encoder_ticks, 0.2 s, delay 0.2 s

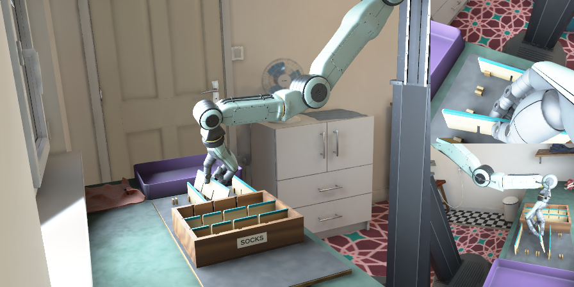R joints -3 38 54 -19 -106 -168, 671 -83 99, 38 -41 -83, -91 0 -41, 0, tips 19 47 148, 31 63 150, 8 69 149, -14 50 70. Torso joints 729. Base. Camera 1030 1131 525, -29 -93 -23, -95 32 -7
2018,2475,2657,1829,842,137,0,19,47,148,31,63,150,8,69,149,-14,50,70,729,0,0,2048

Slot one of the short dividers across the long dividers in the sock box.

2017,2449,2721,1825,831,134,0,21,59,144,29,55,147,7,64,147,-14,50,68,729,0,0,2048
